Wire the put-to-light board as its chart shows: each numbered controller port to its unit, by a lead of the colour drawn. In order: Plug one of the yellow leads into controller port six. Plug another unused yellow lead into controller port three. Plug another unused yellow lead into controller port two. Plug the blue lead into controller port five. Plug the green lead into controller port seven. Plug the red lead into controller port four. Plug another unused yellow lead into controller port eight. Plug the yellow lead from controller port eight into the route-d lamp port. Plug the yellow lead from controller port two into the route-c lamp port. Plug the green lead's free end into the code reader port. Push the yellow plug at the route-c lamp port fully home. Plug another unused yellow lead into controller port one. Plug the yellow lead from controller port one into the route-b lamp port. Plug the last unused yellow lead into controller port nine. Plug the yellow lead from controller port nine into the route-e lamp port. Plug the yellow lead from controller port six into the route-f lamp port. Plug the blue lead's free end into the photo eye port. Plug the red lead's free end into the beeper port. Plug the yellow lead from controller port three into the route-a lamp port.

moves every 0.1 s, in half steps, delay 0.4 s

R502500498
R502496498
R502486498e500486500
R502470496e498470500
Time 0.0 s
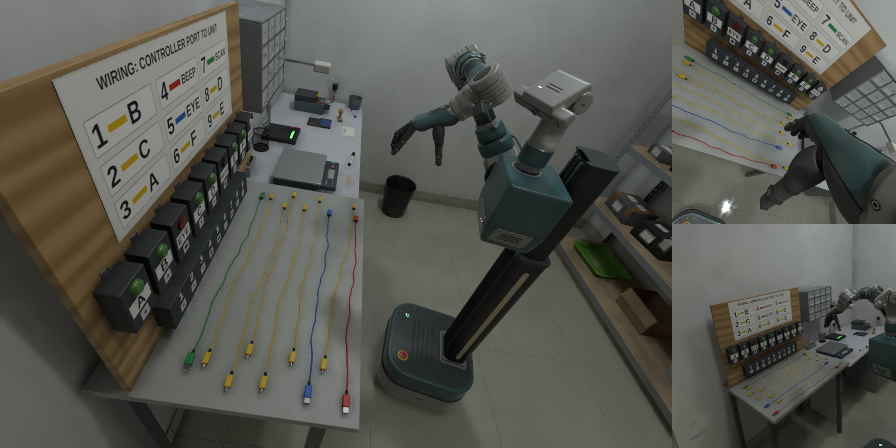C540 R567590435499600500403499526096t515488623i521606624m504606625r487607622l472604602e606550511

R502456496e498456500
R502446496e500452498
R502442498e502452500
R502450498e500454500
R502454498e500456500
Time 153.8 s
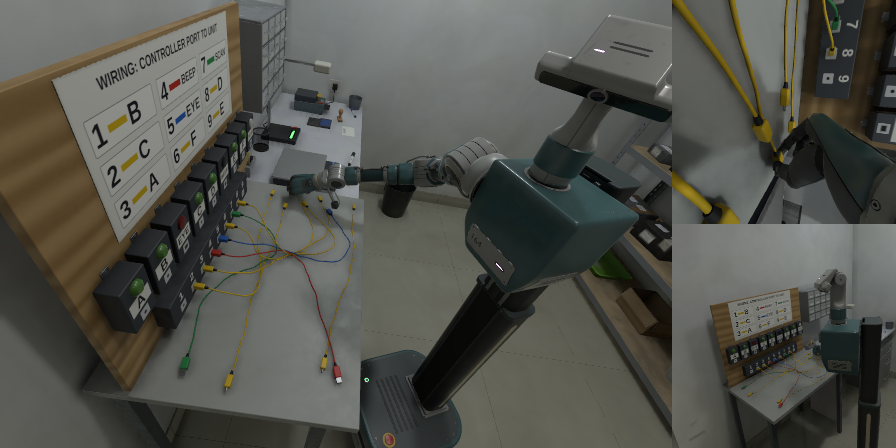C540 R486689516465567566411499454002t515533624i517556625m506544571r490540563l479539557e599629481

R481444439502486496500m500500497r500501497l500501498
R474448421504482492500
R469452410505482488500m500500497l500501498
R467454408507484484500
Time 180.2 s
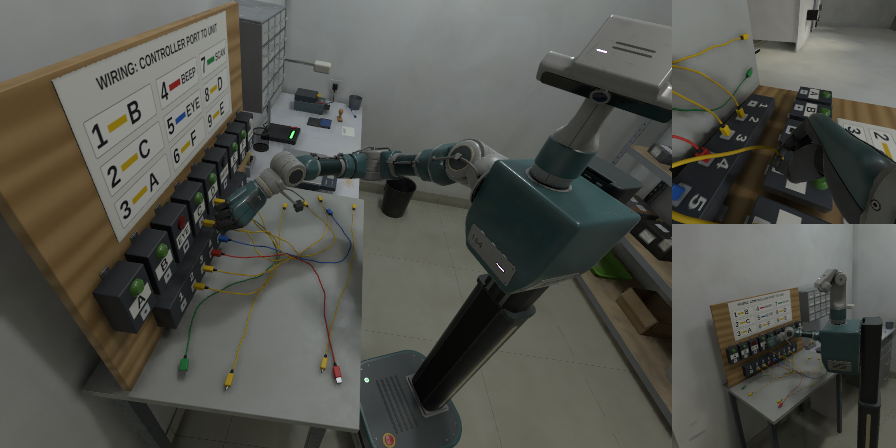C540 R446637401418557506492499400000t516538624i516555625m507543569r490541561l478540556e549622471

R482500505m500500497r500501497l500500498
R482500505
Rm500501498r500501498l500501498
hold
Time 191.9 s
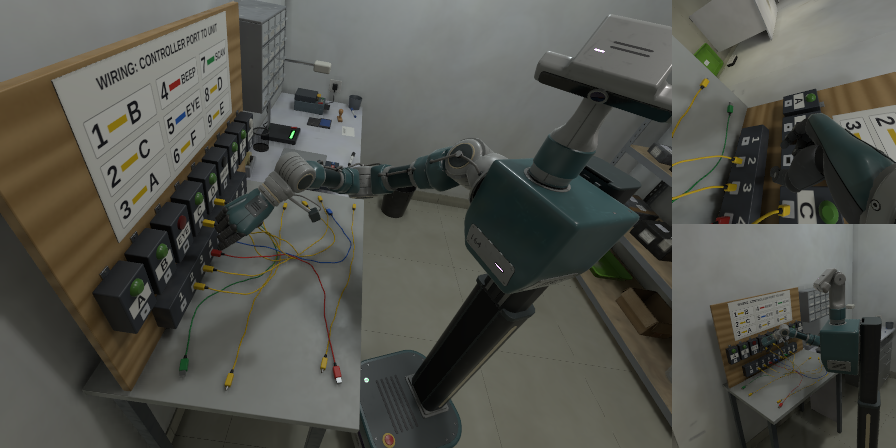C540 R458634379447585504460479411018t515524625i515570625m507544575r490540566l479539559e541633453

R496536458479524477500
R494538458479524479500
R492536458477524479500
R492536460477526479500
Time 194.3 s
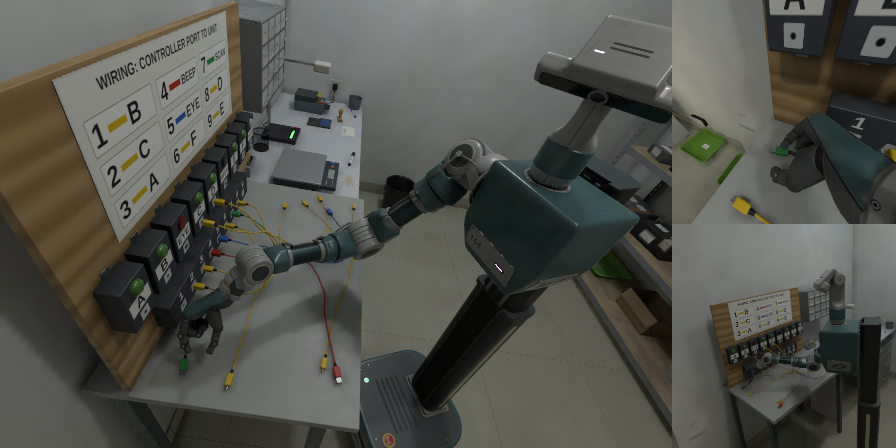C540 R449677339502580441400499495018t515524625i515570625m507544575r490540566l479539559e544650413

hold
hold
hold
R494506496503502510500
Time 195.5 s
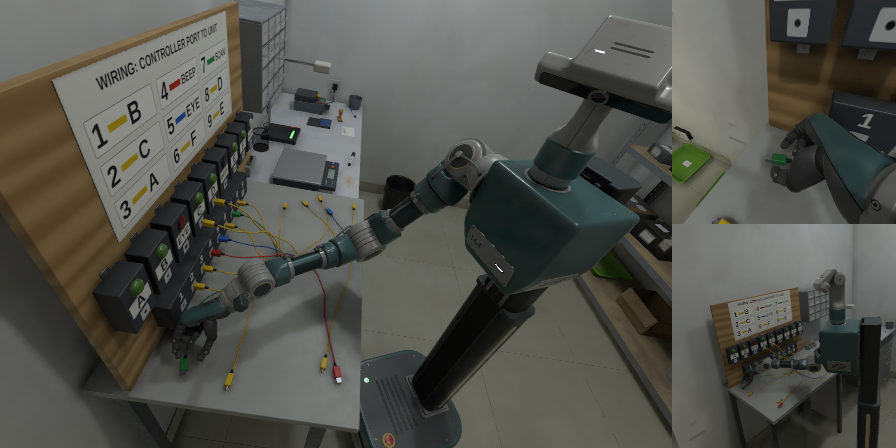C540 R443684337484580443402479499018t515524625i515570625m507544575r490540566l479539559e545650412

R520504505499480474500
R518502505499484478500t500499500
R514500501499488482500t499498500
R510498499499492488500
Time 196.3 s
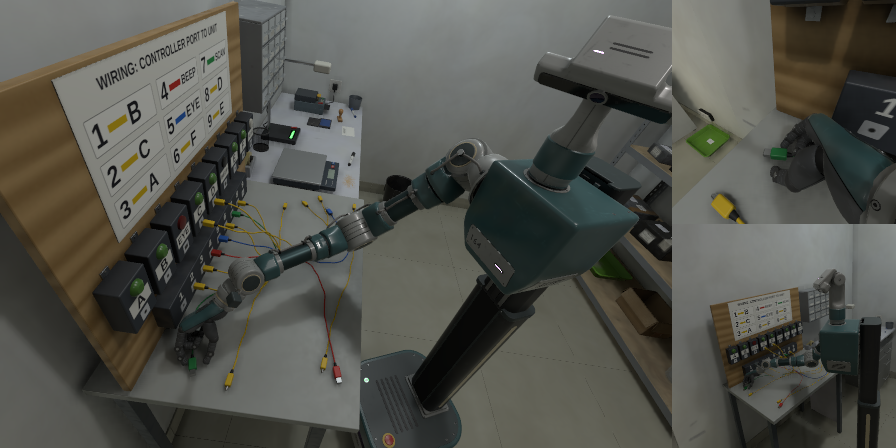C540 R447689338508580441401498484018t515524624i515570625m507544575r490540566l479539559e537644416

hold
hold
R512498503500488500500
R520498507500476500500
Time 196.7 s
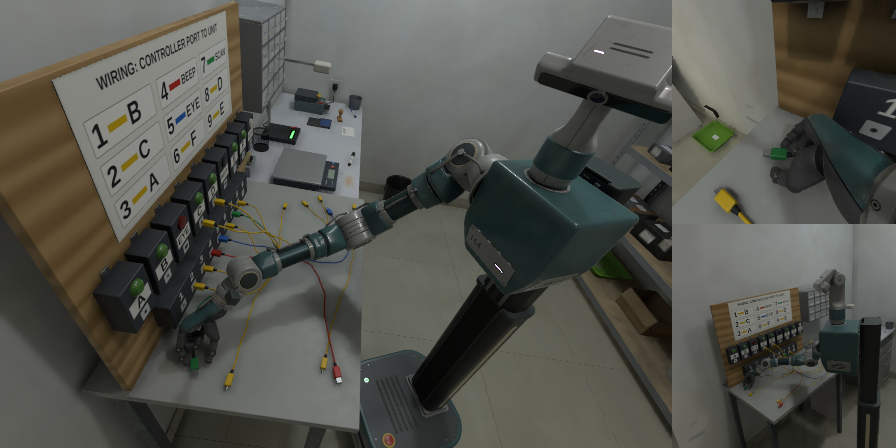C540 R447689338510580441402499482019t515523624i515570625m507544575r490540566l479539559e537644416

R519498509500476500500
R514498507500480500500
R512496503500486500500
R510496501500492500500
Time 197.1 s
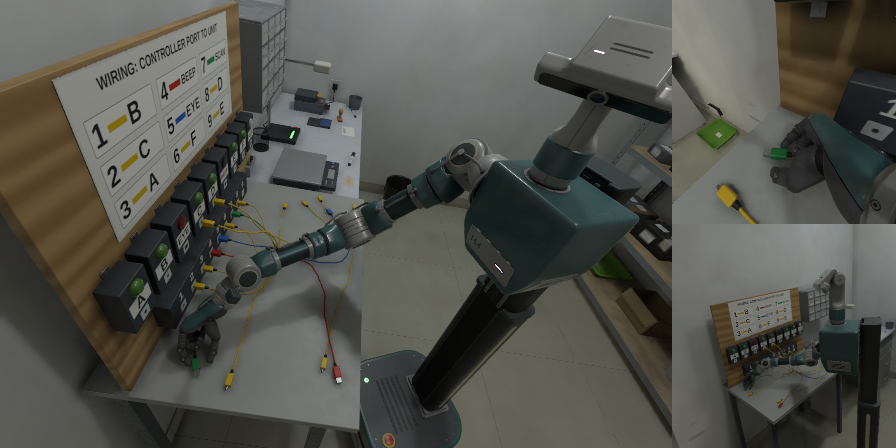C540 R449689339515580442403499474019t515523624i515570625m507544575r490540566l479539559e536643417

R506498500500496500500
R504500500
R504498500500498500500
hold
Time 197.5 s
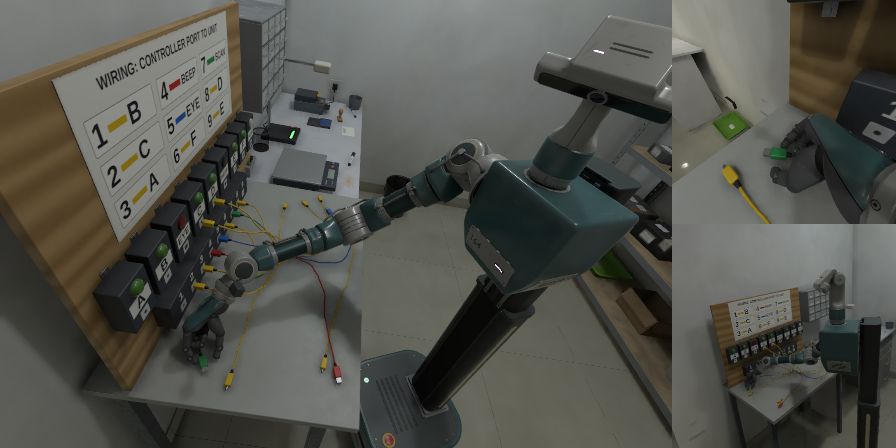C540 R451689340521580444406499465019t515523624i515570625m507544575r490540566l479539559e535642418

hold
hold
R510500503500490500500
R517500509500478500500
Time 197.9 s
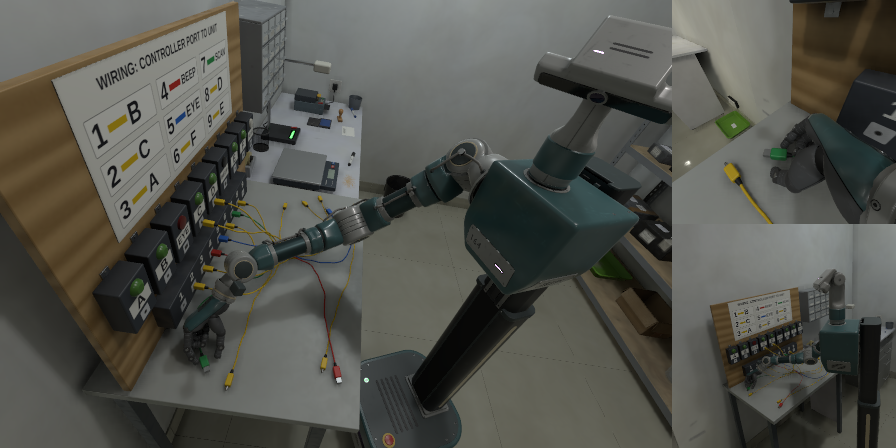C540 R452689340522580444407499463019t515523624i515570625m507544575r490540566l479539559e535642418

R517498509500478502500
R512496505500484502500
R510498503500490500500
R506498502500492500500
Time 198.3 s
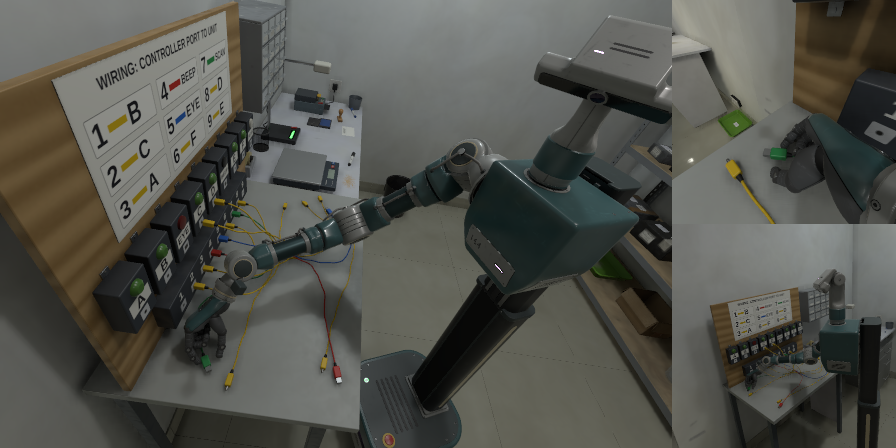C540 R453689341526580446410500457019t515523624i515570625m507544575r490540566l479539559e534641419

R506498502
hold
R504498500500498500500
hold
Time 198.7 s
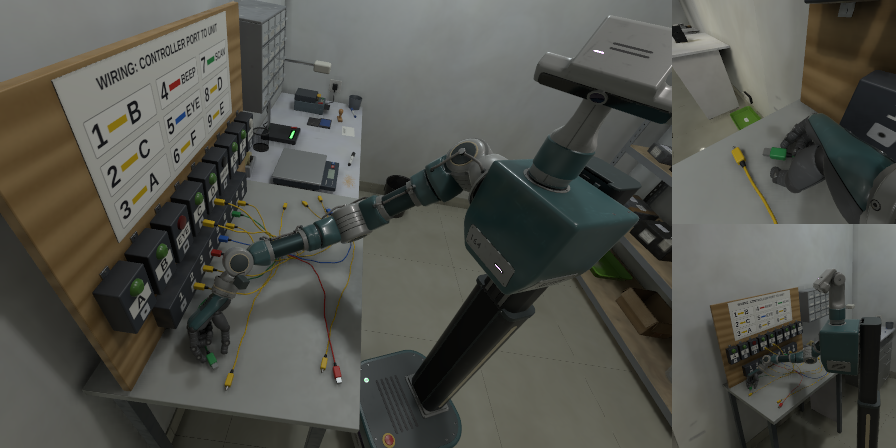C540 R455689342530580448414499449019t515523624i515570625m507544575r490540566l479539559e533641419

hold
R504500500
hold
hold
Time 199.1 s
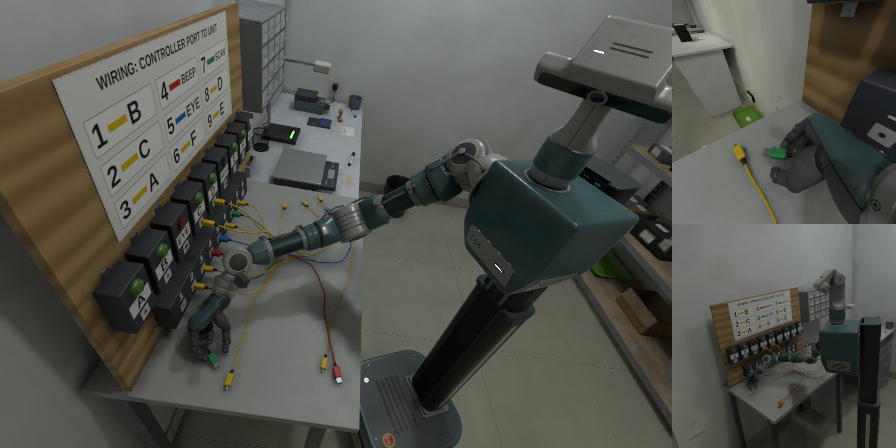C540 R455689342531580449415499447019t515523624i515570625m507544575r490540566l479539559e533640419

hold
hold
Rt500505500i500495500
hold
Rt500505500i500495500
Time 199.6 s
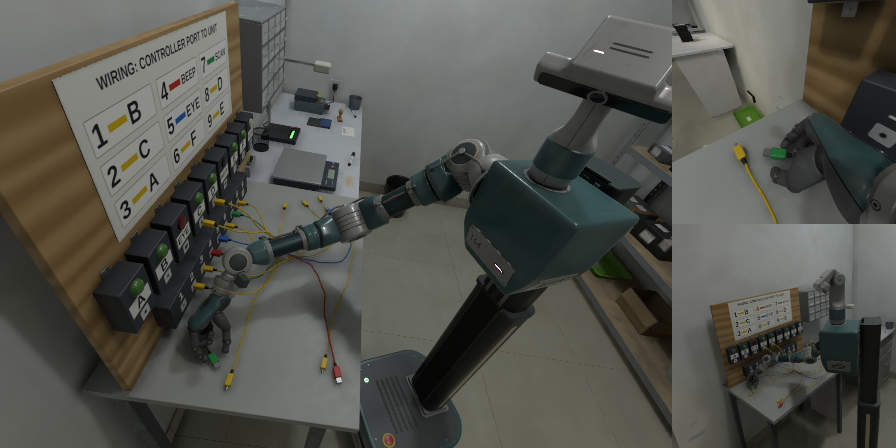C540 R455689342531580449415499447019t515523624i515570625m507544575r490540566l479539559e533641419

Rt500504500i500494500
Rt500504500i500495500
Rt500504500i500494500
Rt500504500i501494500
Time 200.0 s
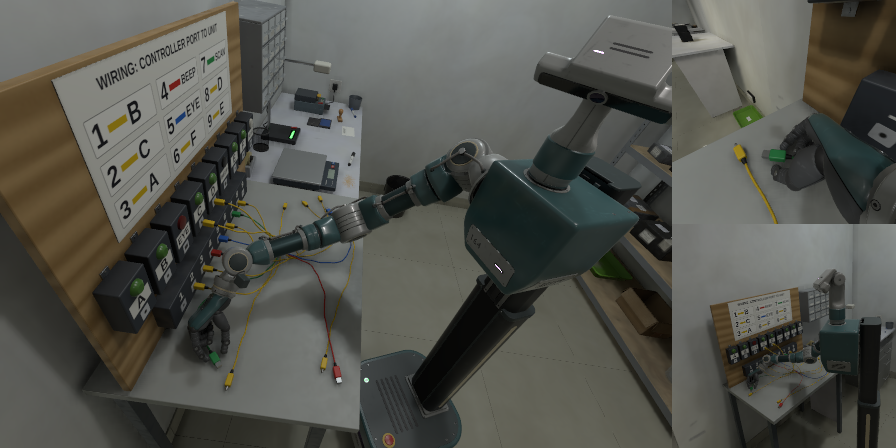C540 R455689342531580449415499447012t515528624i515566626m507544575r490540566l479539559e533641419

Rt500501499i500498499
Rt500506498i501493497m500500499r500500499
Rt501512496i502489495m500500497r500500497l501500497
Rt501515495i502486495
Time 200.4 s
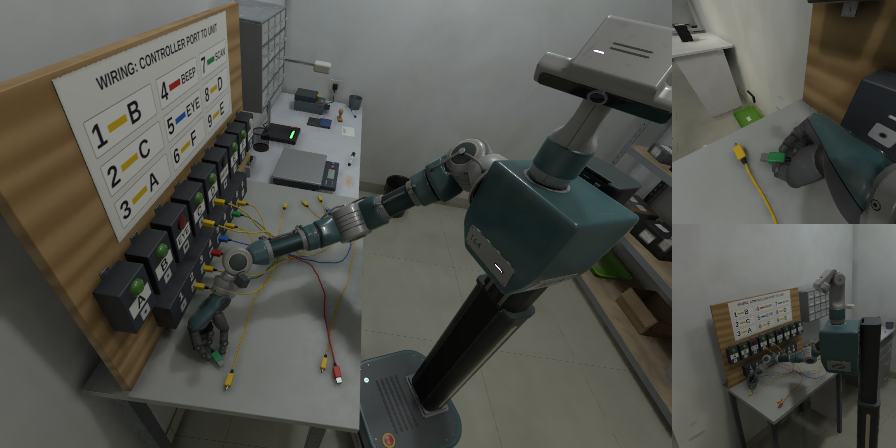C540 R455689342531580449415499447006t515531625i515561626m507544575r490540566l479539559e533641419

Ri502488496m500500497r500500497
Rt501514496m500500497r500500497l501500497
Ri502487496m500500497
R502490498m500500497r500500497
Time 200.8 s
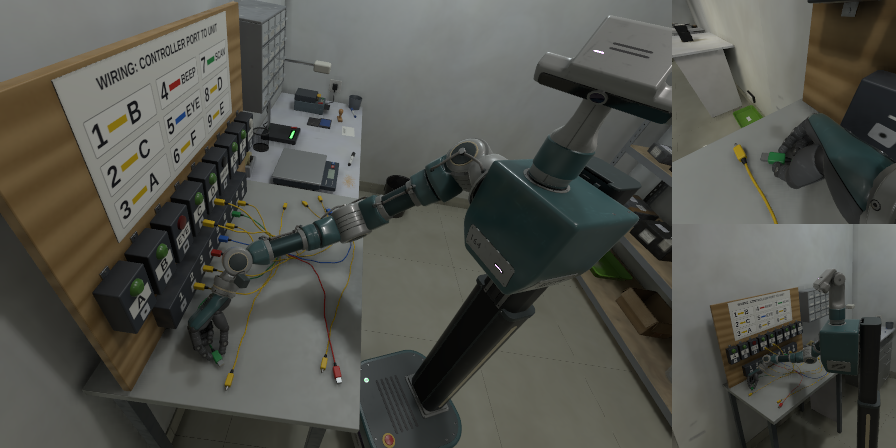C540 R455689342531580449415499447005t515532624i516559625m507544572r490540564l479539557e533641419

R502476500m500500497r500500497l500500498
R504456506500504500500
R505440518500510500500m500500497r500501497l500501498
R508428536500518500500
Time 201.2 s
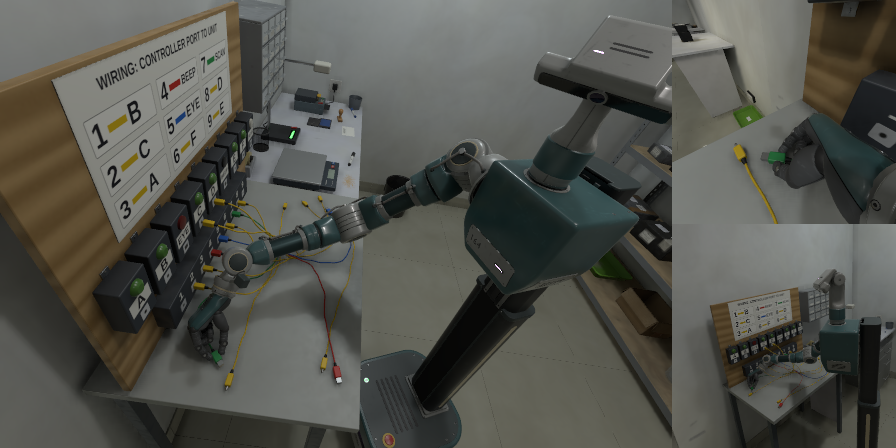C540 R455688342531580449415499447004t515532624i516559625m507544569r491540561l480539554e533641419

R507422554500528500500m500500497l500501499
R509420564502534498500m500500497r499501499l500501499
R510420568502538498500
R510420568500538498500
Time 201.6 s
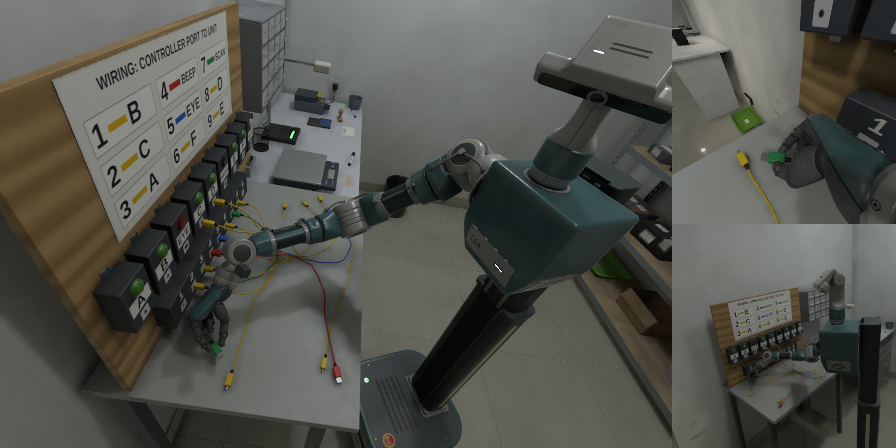C540 R455677346527580447412499453004t515532624i516559625m507544566r491541557l479540552e535640427

R510420568500538500500m500501499r500502499l500501500
R509420566500538500500
R509420566502538498500
R510422568502538498500
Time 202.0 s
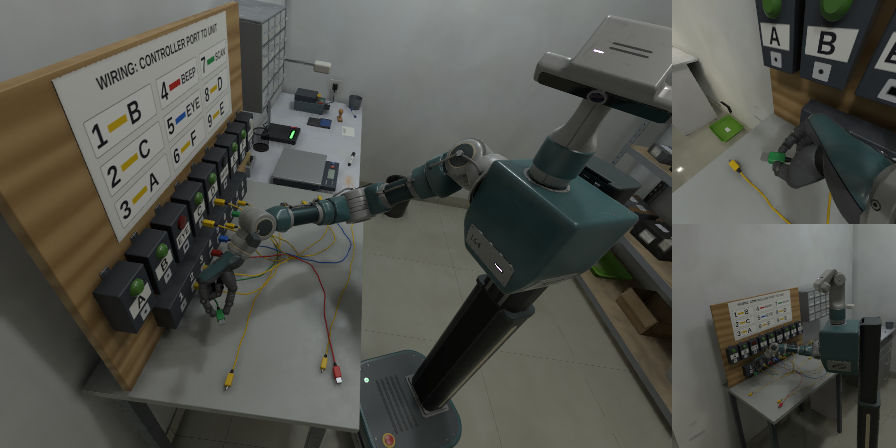C540 R456661360513580442403500477004t515532624i516559625m507544563r490541557l479541551e540640442

R510422568502538500500
R510430572500538500500
R510442580500538498500e514478541
R511460588502538498500
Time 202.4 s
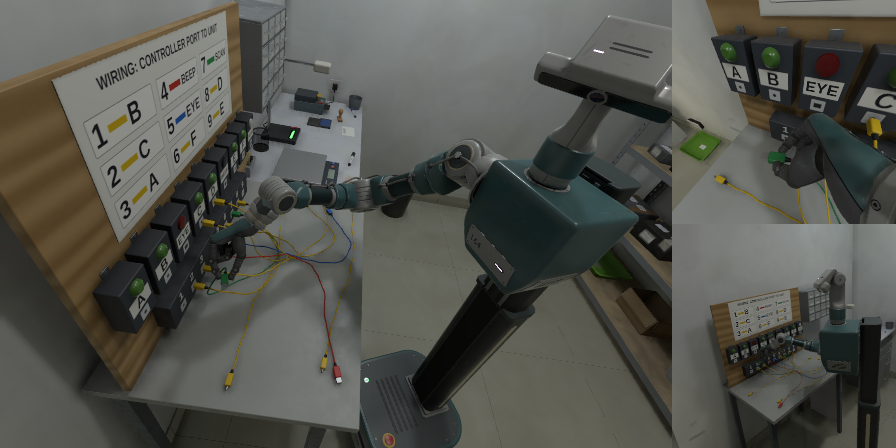C540 R457645374497580441400500505005t515532624i516559625m507545562r490543556l478542551e544637451

R511478596502538500500
R511490598502538500500
R511496600502538498500
R511498600502538498500
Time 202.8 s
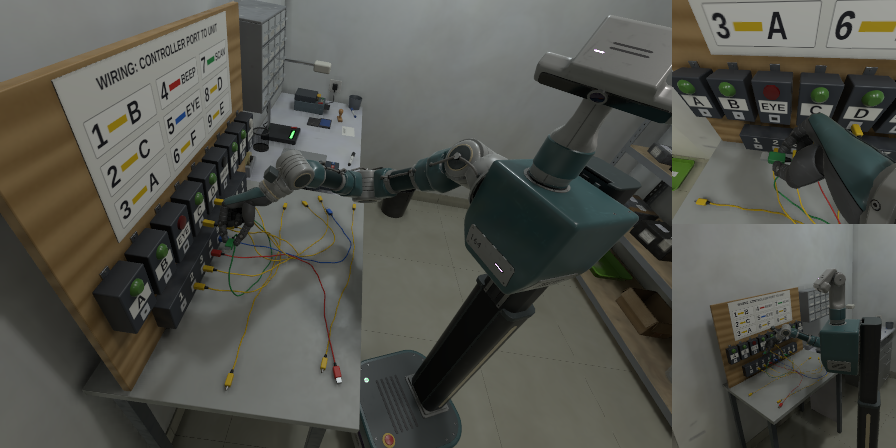C540 R458633391482581444405501531005t515532624i516559625m507545562r490543556l478542551e547633459

R511498600502538500500
R511498600502538500500
R511498600502538500500e536490528
R513498599502538500500e533490526
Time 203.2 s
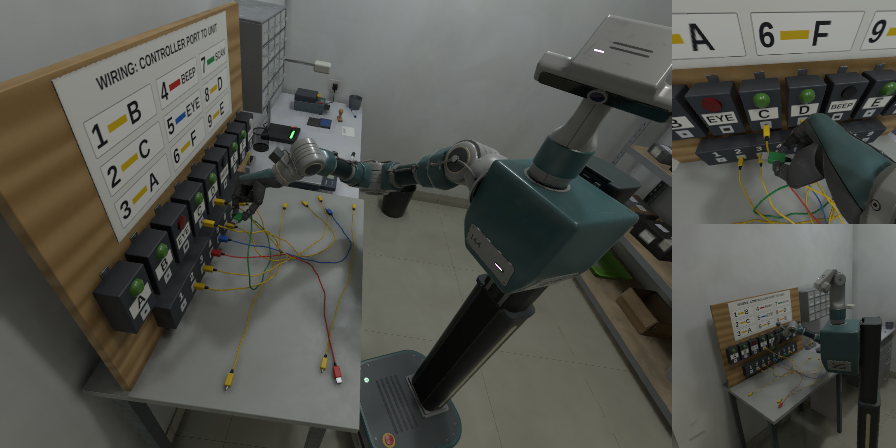C540 R459632412468581451417501556005t515532624i516559625m507545562r490543556l478542551e555631467

R513500599502538500500e531494520
R513500599502538498500e527498515
R511500598502538498500e523498511
R511500598502538500500e519498509
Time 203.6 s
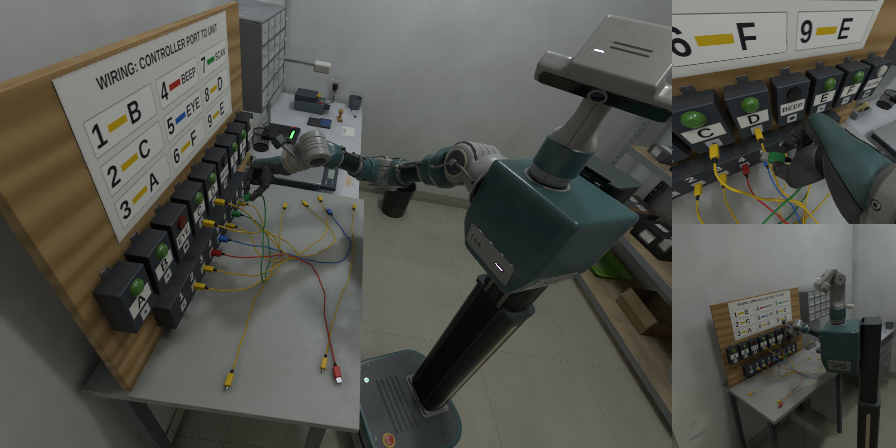C540 R461632433456581462435501576005t515532624i516559625m507545562r490543556l478542551e562630473

R511500600502538500500e517498509
R513500599502538500500e512498507
R511500600502538498500e506496506
R511500598502538498500e502494504
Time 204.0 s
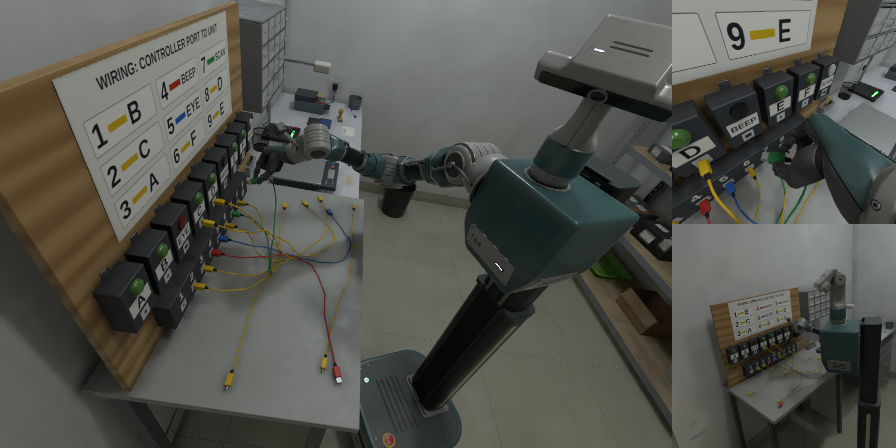C540 R462633455448582475457501590005t515532624i516559625m507545562r490543556l478542551e567629476

R509500598502538500500e498492504
R507500600502540500500e492490504
R505500600502540500500e486488505
R501498600502538500500e480482505
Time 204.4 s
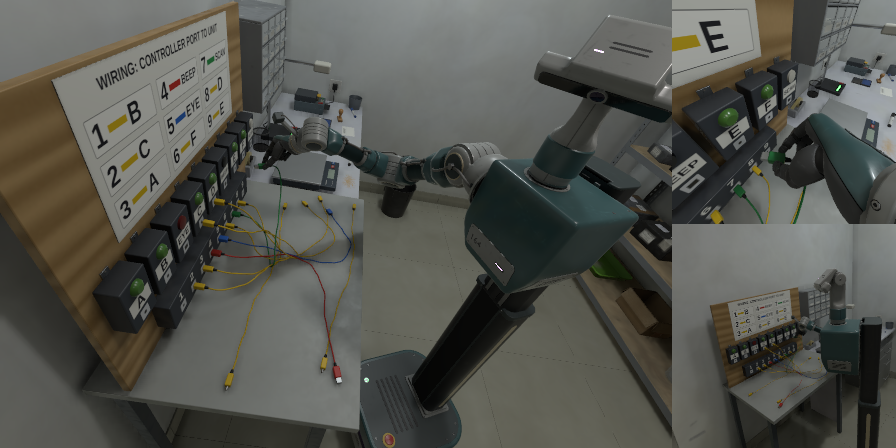C540 R464633476445583489482501598005t515532624i516559625m507545562r490543556l478542551e568629477

R499500598502538500500
R488504583502532500500
R471510556502522500500
R464510530502512500500
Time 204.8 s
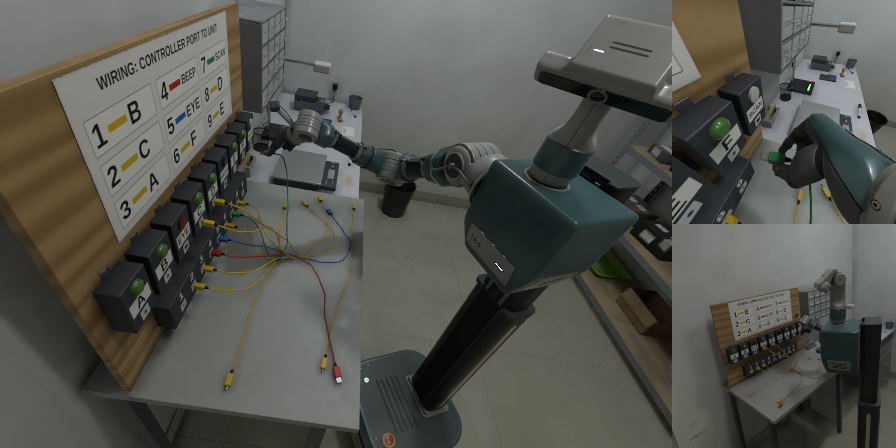C540 R465634497444583505510500600005t515532624i516559625m507545562r490543556l478542551e566626478

R469508512
R480506503
R490504501
R496502498
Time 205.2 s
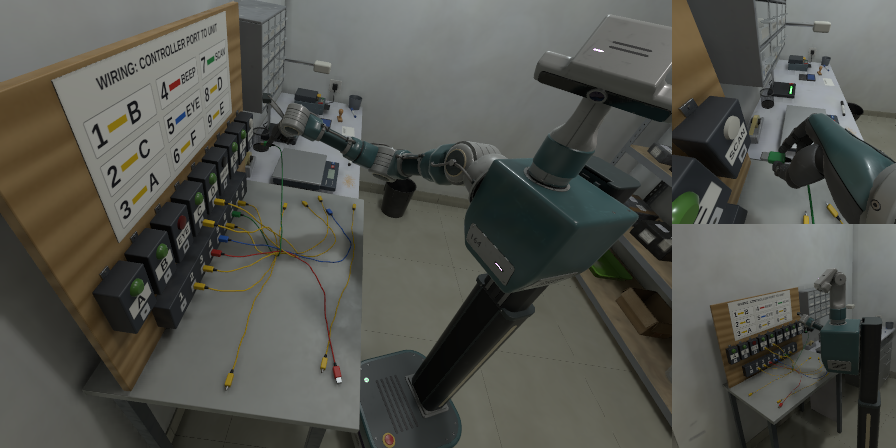C540 R459636511446583515526500597005t515532624i516559625m507545562r490543556l478542551e558623476

hold
hold
R502498498
hold
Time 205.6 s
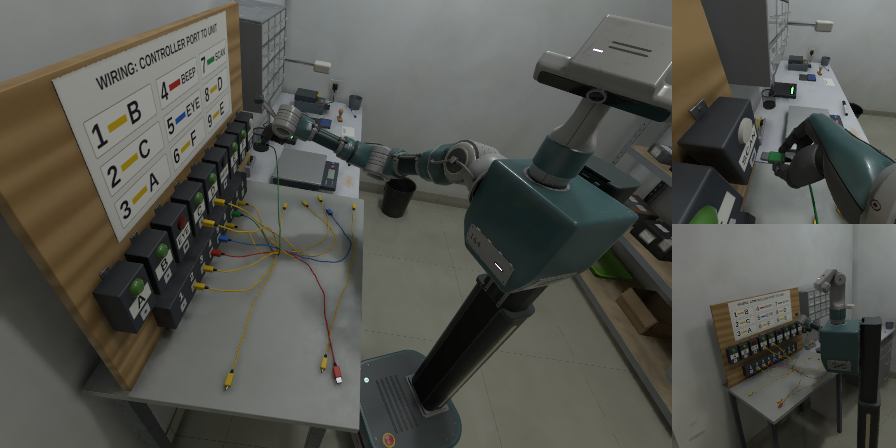C540 R456637511446583515527499596005t515532624i516559625m507545562r490543556l478542551e555622475

hold
hold
R502498500
R500498500
hold
R502498498
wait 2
R498498498500496500500
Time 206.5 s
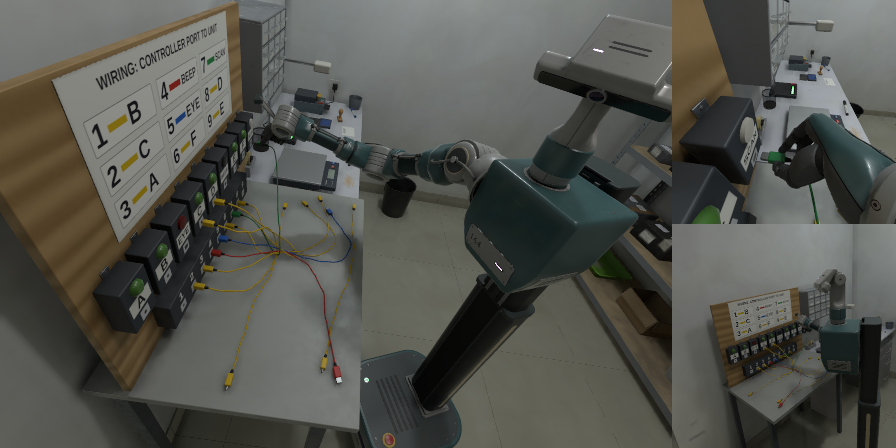C540 R455637511446583515527499596005t515532624i516559625m507545562r490543556l478542551e555622475

R492498498500492500500
R488498499500492500500
R488498499
R490498499
R494498498
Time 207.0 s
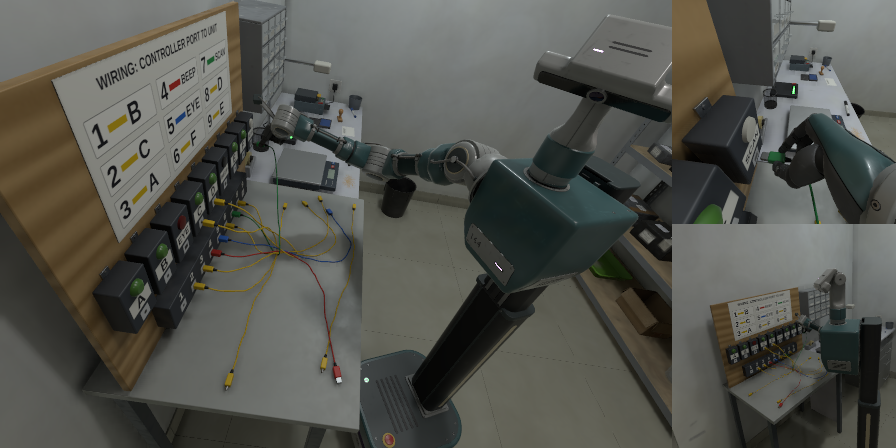C540 R454637511446583514524499597005t515532624i516559625m507545562r490543556l478542551e555622475

R496498498
hold
R498500498
Rt503513496
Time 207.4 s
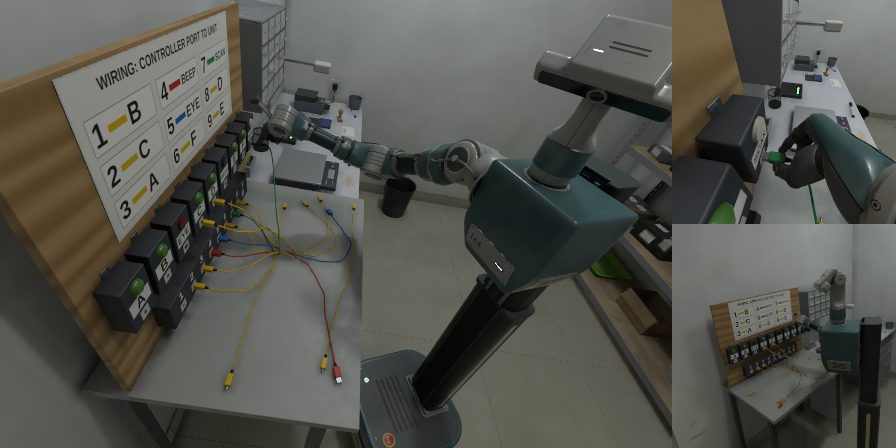C540 R452637511446583513522499597005t515533624i516559625m507545562r490543556l478542551e553622474

hold
hold
R498500496t504519493i504481492m500500501
R496500496t504522492i504478491
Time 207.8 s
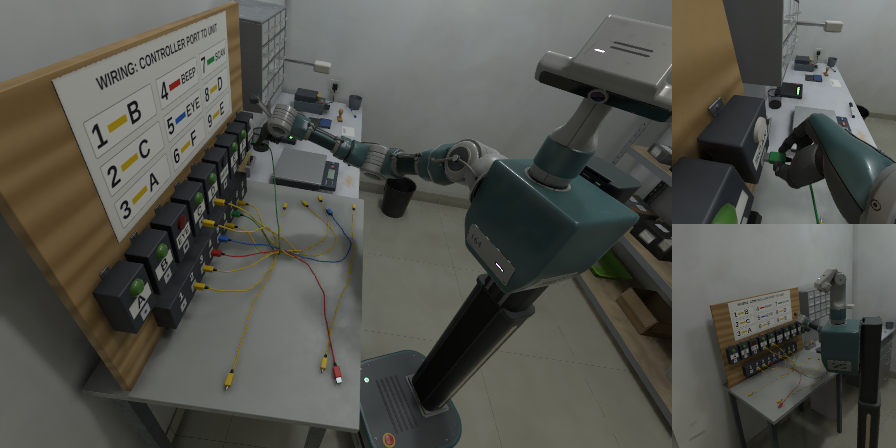C540 R452637511446583513522499597005t514533624i516559625m507545562r490543556l478542551e553622474

R494502496t504523492
R494500494i502477490
R494500494i503477490
Rt504521492
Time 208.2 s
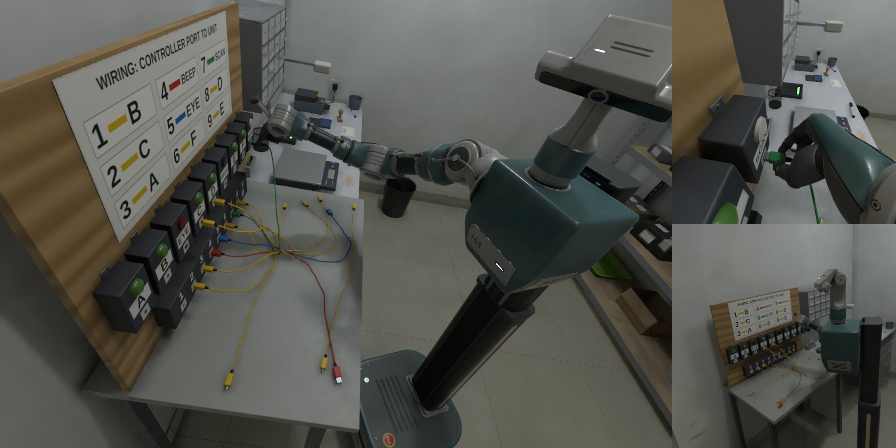C540 R451637511446583513522499597004t516533624i517559625m507545563r490543556l478542551e552622473

R492500494i499475489
hold
Rt505521492i502476490
hold
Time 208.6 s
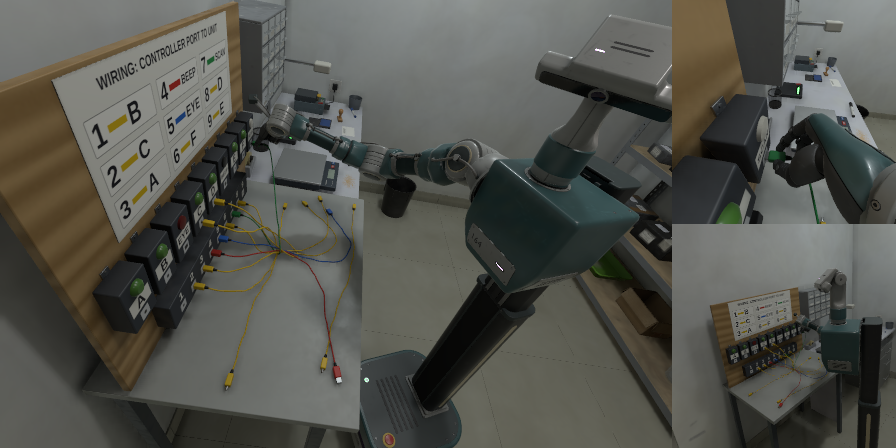C540 R451637511446583513523499597003t515534624i519560626m507545563r490543556l478542551e551622473

hold
hold
hold
hold
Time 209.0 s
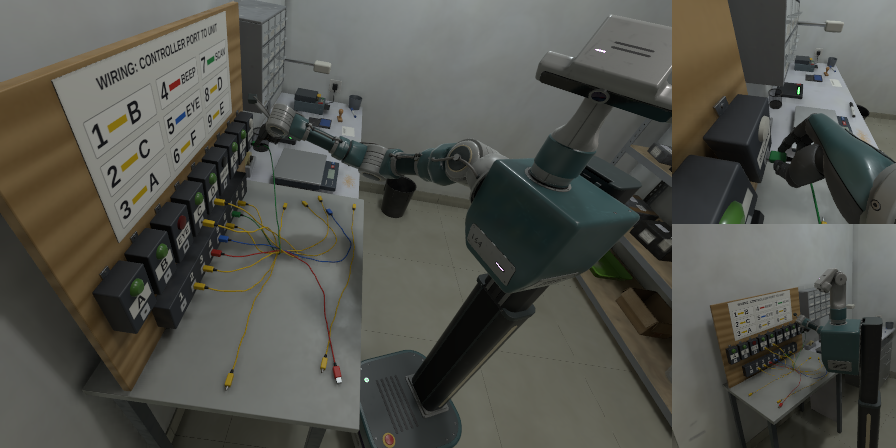C540 R450637510446583513523499597003t514534624i515560625m507545563r490543556l478542551e551622473

R494502498
R492502498t507527489i506471486
Rt507528488i506469485
R492504496t508528487
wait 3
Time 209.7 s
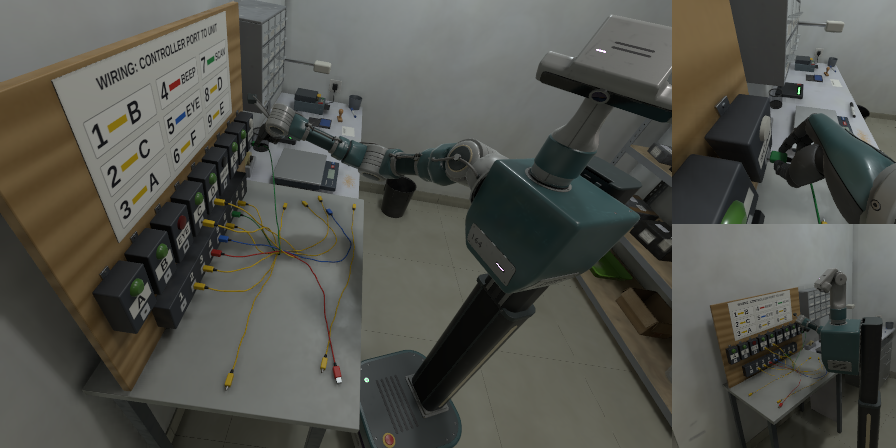C540 R450637511446583513523499597003t514535624i516560625m507545563r490543556l478542551e551621472

R498500498t504515495i503483494e502494506
R502498498500500500500t500500501i500499500
R502498498t500499500i500501500
R502500498500500502500t500499500i500502500
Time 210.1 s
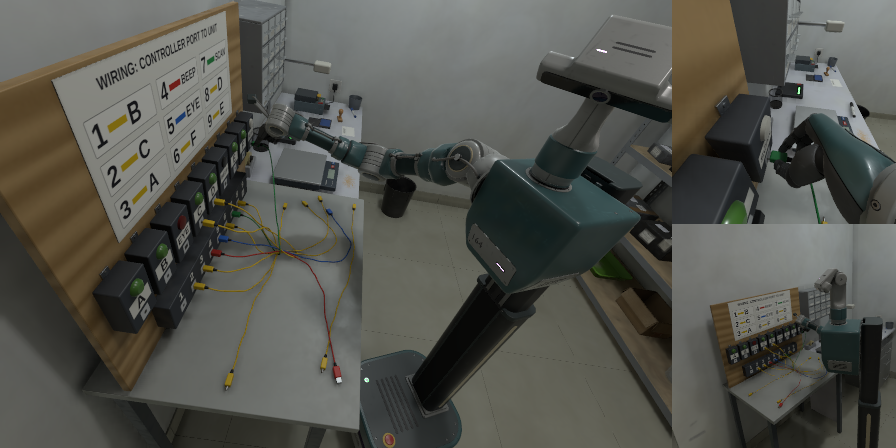C540 R450637510446583513523499597003t514535623i516560626m507545563r490543556l478542551e551622472

R510502497501494512500t501499499i500501499
R518504499503488524500t500498500i499502500
R526506501504486530500t500497500i499502500
R526506501504486530500
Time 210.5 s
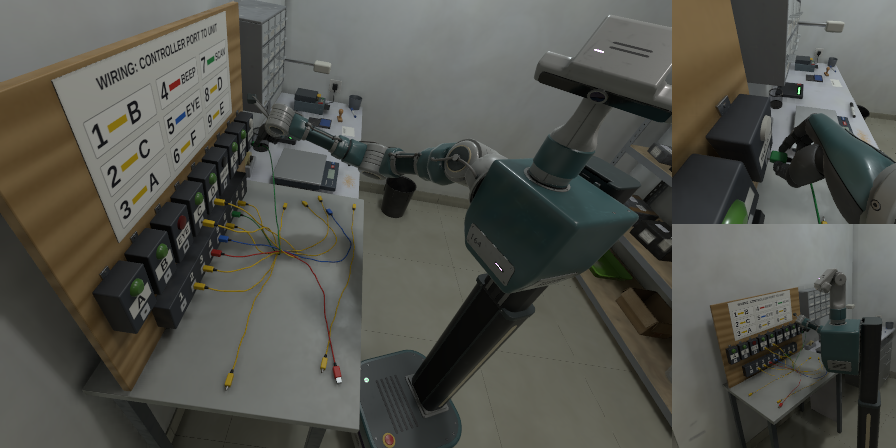C540 R450637510446583513522499597006t514533624i516563626m507545563r490543556l478542551e551621473

R522504501504486530500
R520506501503486528500
R514502501503492520500m500500502r500499502l500499501
Rm500498506r500497503l500499503
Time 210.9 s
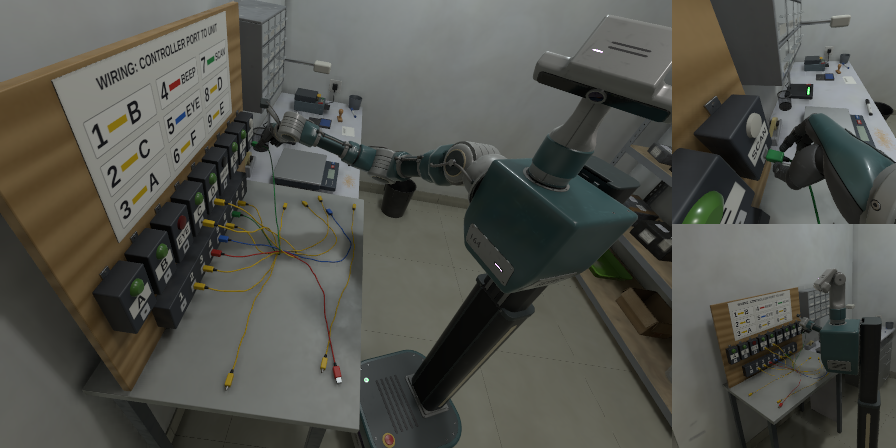C540 R453638511431572509514500599010t514530624i515565626m507545563r490543556l478542551e564627476

R502498498500500502500t501499501m499499504r500499505l500499503
Rm499499507r500499503l501499506
Rr500500502l501499505
Rm500500505r500501504
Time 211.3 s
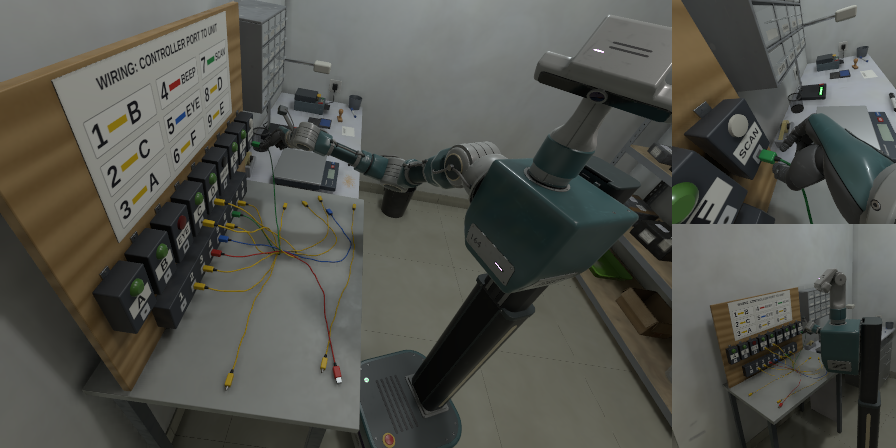C540 R456639511421561506508500600010t514530624i515566626m507545565r490542558l478541552e572632476

Rr500500504l500499502
Rt500503500i500496500m500500502r500499504l500499502
R502498496t500506500i501493500e498494504
R500500492i501493500m500500501
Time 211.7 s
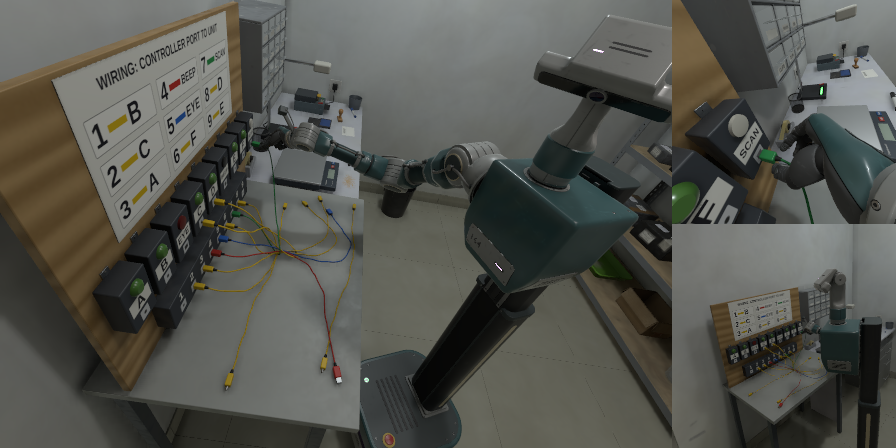C540 R455639511421561506508500600011t515529625i515566626m506543572r490541562l479540558e572632476

Rt500505500i501494500
Rt500506498i501492498l500501499
Rt500507498i501491497m500500498r500500498l501501498
R502500498t501508498i502490497m500500497r500500497l501500497
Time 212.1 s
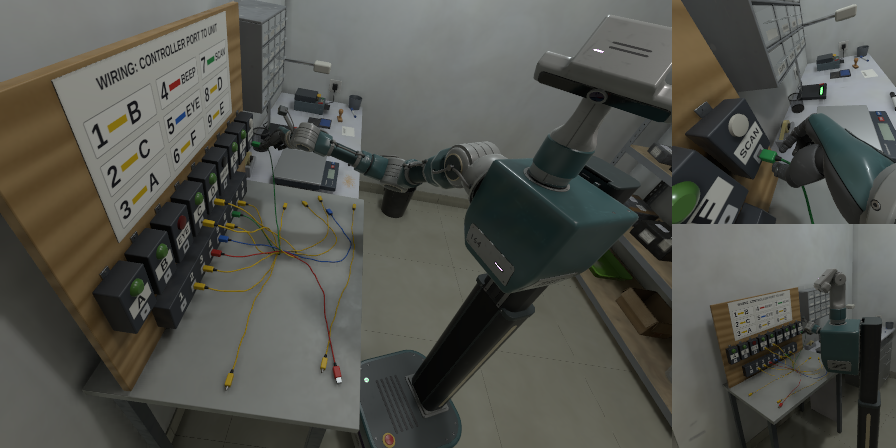C540 R455639511421561506508500600003t515533625i516560626m506543574r490540566l479539560e572631476

Rm500500497l501500497
Rt500508498i501492498m500500497r500500497
R500496500t500507498m500500497r500500497l500500498
R498496504i501493498m500500497l500500498
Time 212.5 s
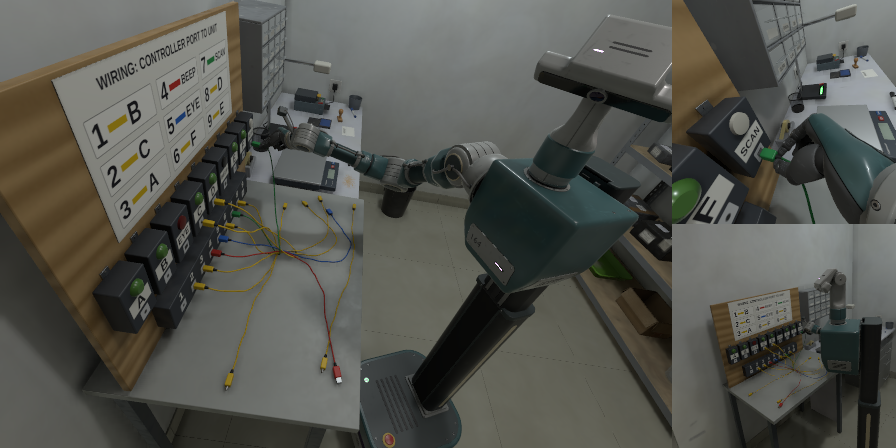C540 R455640511421562506508500600000t515536624i516555625m506544572r490540564l479539558e572632476

R496496502t500506498i501494498m500500497r500501497l500500498
R494496498t500505498i501495498m500500497l500501498
R492496494t501504499m500500499r499502499l500501499
R490496493i501496499r499501501l500501500
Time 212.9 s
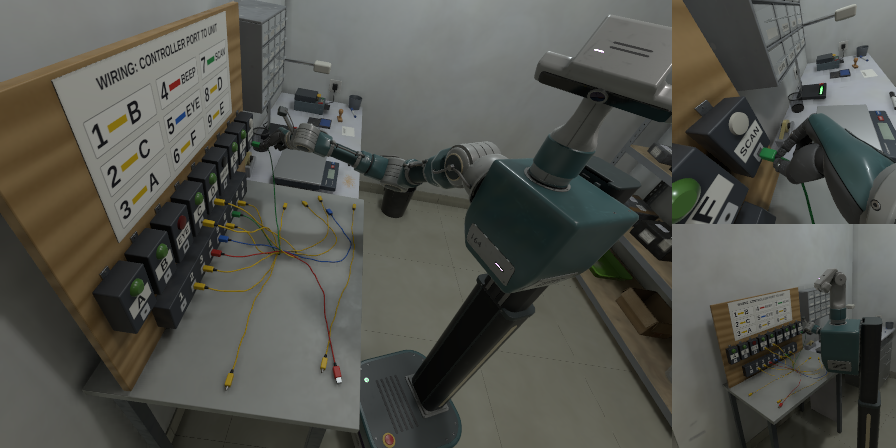C540 R455639511421562506508500600000t515537624i516555626m506544569r490540561l479539555e572631476

R490496493t501503499i501497499m500500502r500500502l500500502
Rt500502500m500500503r500500502
Rr500500502l501499502
Ri500497500m500500503r500500502
